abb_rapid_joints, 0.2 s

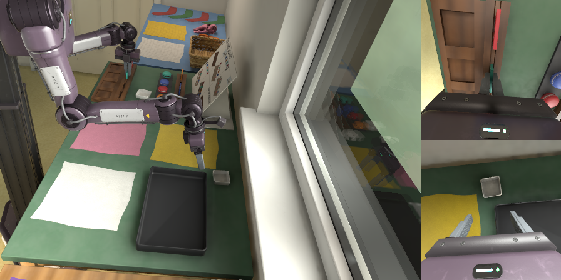R joints 10 3 13 94 -3 -87 4, 548 -337 93, 29 -7 -96, -24 -97 0, 85. L joints -13 -9 29 114 -11 -98 -124, 339 358 45, 0 0 -100, 97 -24 0, 5. Torso joints 795. Base. Camera 246 -1150 846, 29 74 -61, 96 -25 16
T_ROB_R: MoveAbsJ [10.0,3.0,12.8,94.0,-3.3,-87.0,4.3], vmax, fine, tool0;
T_ROB_R: g_MoveTo 85.4;
T_ROB_L: MoveAbsJ [-12.7,-8.9,29.2,113.8,-10.7,-98.4,-123.8], vmax, fine, tool0;
T_ROB_L: g_MoveTo 5.0;
Set_torso [795.4];
Set_base [0.0,0.0,0.0];

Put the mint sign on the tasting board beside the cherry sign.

T_ROB_R: MoveAbsJ [9.9,3.0,12.9,94.1,-3.3,-87.1,4.3], vmax, fine, tool0;
T_ROB_L: MoveAbsJ [-12.6,-9.2,29.5,113.8,-10.7,-98.6,-124.2], vmax, fine, tool0;
T_ROB_L: g_MoveTo 20.7;
Set_base [-0.1,0.2,0.0];
